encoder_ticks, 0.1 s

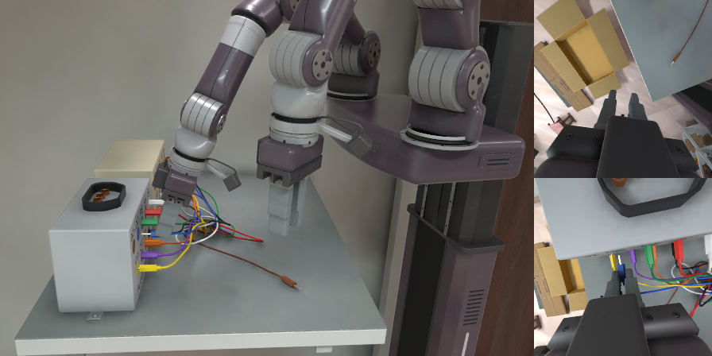R joints -35 54 16 72 -31 27 71, 528 77 127, 32 -6 -95, -16 -99 0, 12. L joints 23 16 20 115 6 28 -75, 371 308 236, 3 -4 -100, -72 -69 1, 25. Torso joints 857. Base. Camera 561 895 524, -25 -91 -34, -97 25 4
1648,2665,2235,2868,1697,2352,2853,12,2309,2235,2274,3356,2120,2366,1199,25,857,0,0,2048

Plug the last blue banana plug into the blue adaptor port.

1654,2675,2228,2857,1706,2357,2837,0,2309,2235,2274,3356,2120,2366,1199,25,858,0,0,2048
